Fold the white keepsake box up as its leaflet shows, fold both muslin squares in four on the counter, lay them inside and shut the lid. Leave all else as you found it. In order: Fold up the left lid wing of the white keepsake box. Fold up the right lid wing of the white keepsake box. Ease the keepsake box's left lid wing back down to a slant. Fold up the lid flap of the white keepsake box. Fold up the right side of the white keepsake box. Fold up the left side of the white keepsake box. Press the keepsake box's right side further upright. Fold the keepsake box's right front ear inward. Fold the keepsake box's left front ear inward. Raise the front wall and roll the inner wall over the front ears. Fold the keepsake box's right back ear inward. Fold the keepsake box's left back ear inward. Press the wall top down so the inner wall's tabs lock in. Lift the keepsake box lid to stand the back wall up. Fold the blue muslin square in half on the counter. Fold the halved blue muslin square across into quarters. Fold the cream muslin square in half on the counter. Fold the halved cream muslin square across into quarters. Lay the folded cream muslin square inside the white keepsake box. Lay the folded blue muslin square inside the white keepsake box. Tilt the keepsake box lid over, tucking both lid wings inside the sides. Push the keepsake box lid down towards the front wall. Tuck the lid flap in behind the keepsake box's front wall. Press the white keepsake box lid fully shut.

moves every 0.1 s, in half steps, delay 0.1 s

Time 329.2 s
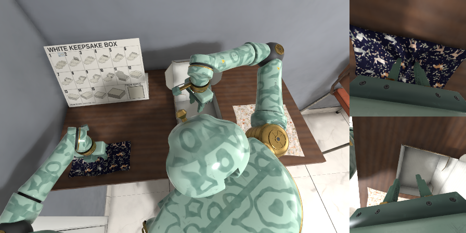C560 R520652352500600500444500583042e584612380 L414690309500600500599500511033e400624239

hold
L501506498500500500495
hold
L501504498
hold
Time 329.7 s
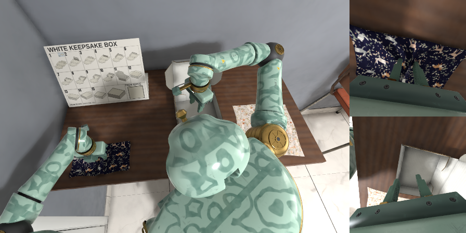C560 R520652352500600500444500583042e584612380 L414690309500600500599500511028e400624239

L501504498500500500496
hold
L501504498500500500497
hold
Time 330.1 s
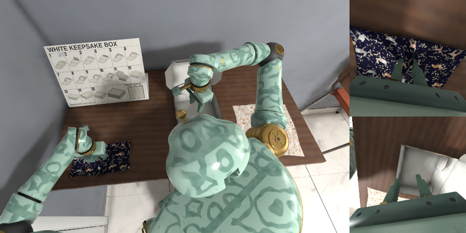C560 R520652352500600500444500583042e584612380 L414690309500600500599500511022e400624239

L500506500500500500497
hold
R500500500 L501504498
hold
